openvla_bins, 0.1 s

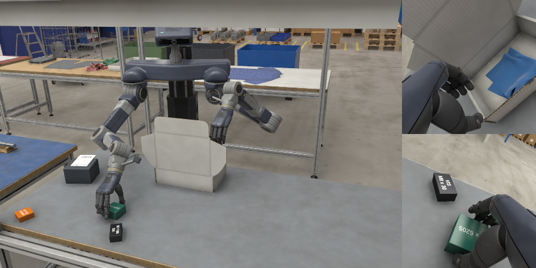R -324 288 1376, 19 97 13, -48 21 -85, 68, tips 15 9 125, 21 102 125, 4 81 125, -12 81 122, -28 90 109. L 76 28 1601, 3 93 37, 52 -33 79, 41, tips 16 -19 124, 21 -75 125, 4 -74 125, -12 -75 122, -27 -77 109. Base. Camera 793, -3 -93 -37

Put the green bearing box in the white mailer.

128 128 128 128 128 128 178 128 126 128 128 128 128 127 131 128 128 136 128 128 128 128 128 128 128 128 128 128 108 128 128 128 128 128 128 128 128 128 128 128 128 128 128 128 128 128 128
